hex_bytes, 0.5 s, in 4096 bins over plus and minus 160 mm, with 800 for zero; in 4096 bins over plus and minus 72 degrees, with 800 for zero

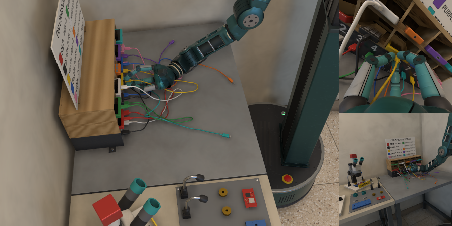R -204 969 919, -99 2 -15, -15 -11 98, 3, tips 0 -9 152, 11 6 153, -7 4 152. Base. Camera 1058, -5 78 62, 100 6 0

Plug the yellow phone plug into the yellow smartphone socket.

806800812800800800FFF800800800800800800800800800800800800
